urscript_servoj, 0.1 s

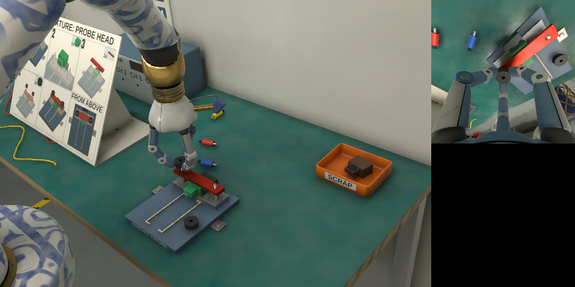R joints 31 42 42 109 -40 45 -162, 502 15 75, 0 0 -100, -96 -27 0, 22, tips 0 -19 146, 17 10 146, -16 10 146. Torso joints 527. Base. Camera 8 -615 651, 57 60 -57, 67 -73 -11
servoj([0.5366, 0.7414, 0.7391, 1.9002, -0.6972, 0.7796, -2.8239])
rq_move(215)
set_thumb([0.000, -0.019, 0.146])
set_index([0.017, 0.010, 0.146])
set_middle([-0.016, 0.010, 0.146])
set_torso([0.527])
set_base([0.000, 0.000, 0.0000])

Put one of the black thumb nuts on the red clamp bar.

servoj([0.5326, 0.7487, 0.7317, 1.9020, -0.7049, 0.7706, -2.8198])
rq_move(242)
set_thumb([0.000, -0.008, 0.141])
set_index([0.003, 0.002, 0.139])
set_middle([-0.004, 0.002, 0.139])
set_base([0.000, 0.000, 0.0001])
